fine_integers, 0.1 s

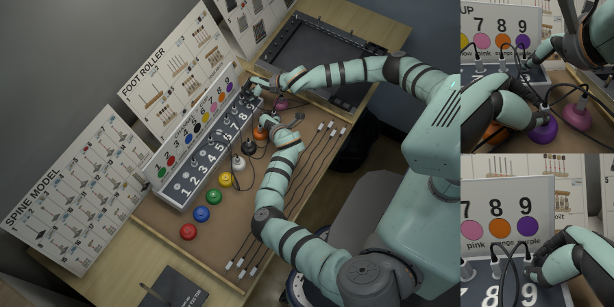R 619 -182 76, 31 67 -67, 92 -40 2, 0, tips 14 30 103, 14 48 105, 6 38 52. L 509 -193 56, 14 -73 -67, -98 -19 0, 0, tips 13 -32 104, 14 -50 105, 5 -38 52. Base. Camera 161 461 1273, 29 -34 -90, -83 -56 -5
61949,-18237,7591,-21186,-13999,-9502,22,1415,3036,10314,1418,4832,10516,572,3802,5243,50931,-19304,5556,19053,-15783,8536,0,1262,-3214,10389,1389,-5011,10528,547,-3757,5238,0,0,0

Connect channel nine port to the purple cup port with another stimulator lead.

61920,-18171,7301,-21220,-13985,-9417,12,1580,5290,9264,1799,2401,9303,569,3803,5231,51018,-19284,5404,19058,-15761,8519,0,1604,-5668,9175,1832,-2496,9281,545,-3759,5227,-10,8,3
